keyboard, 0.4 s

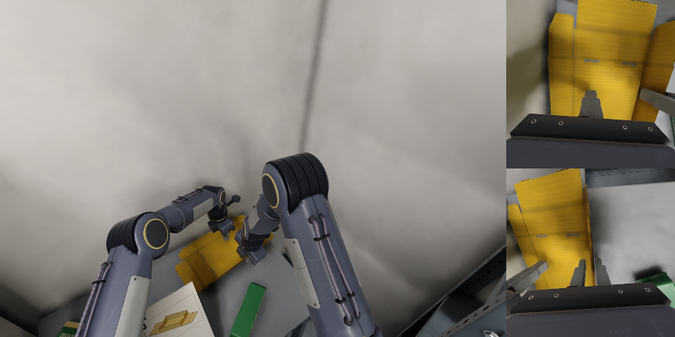R -24 761 454, -15 97 18, 62 24 -75, 18. L -106 765 538, 12 99 -1, 62 -9 -78, 0. Base. Camera 793, 0 62 78, 100 0 0

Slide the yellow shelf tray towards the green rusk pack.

R> a1 f1 w1 x18 L> r1 s1
